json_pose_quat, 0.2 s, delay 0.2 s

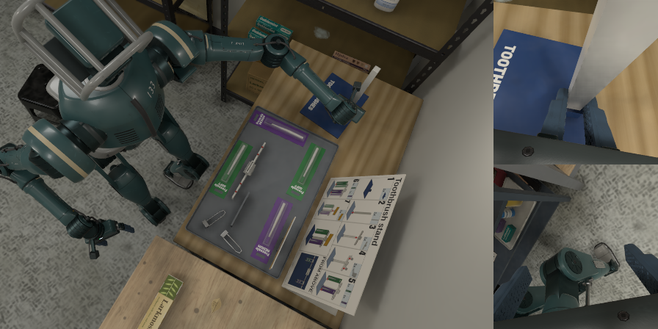R 165 -310 663, 26 19 -94, -45 -84 -30, 110. L 559 590 924, -1 72 -70, 100 1 0, 19. Base. Camera 596 -206 2002, -16 31 -94, 78 62 7
{"right": {"position": [0.165, -0.310, 0.663], "rotation": [0.129, -0.954, 0.251, -0.105], "gripper": 0.110}, "left": {"position": [0.559, 0.590, 0.924], "rotation": [0.277, -0.648, -0.655, -0.272], "gripper": 0.019}, "base": [0.000, 0.000, 0.000]}

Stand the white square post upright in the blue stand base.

{"left": {"position": [0.557, 0.590, 0.924], "rotation": [0.277, -0.650, -0.655, -0.268], "gripper": 0.034}}
